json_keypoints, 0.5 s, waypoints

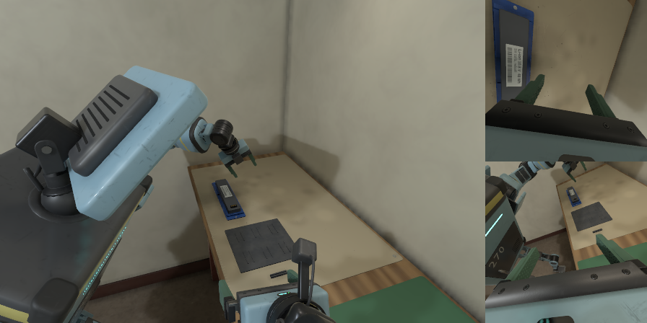R 465 -64 247, -29 82 -49, 96 27 -10, 110. L 424 575 124, 36 34 -87, 86 25 45, 80. Base. Camera 455 -368 623, -4 90 -44, 100 3 -2
{"right": {"points": [499.8, -162.7, 306.4, 403.2, -81.7, 254.1, 527.6, -46.4, 240.7]}, "left": {"points": [381.0, 534.1, 228.6, 467.2, 587.6, 147.3, 381.5, 562.6, 101.7]}, "base": [0.0, 0.0, 0.000]}

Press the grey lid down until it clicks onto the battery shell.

{"done": true}
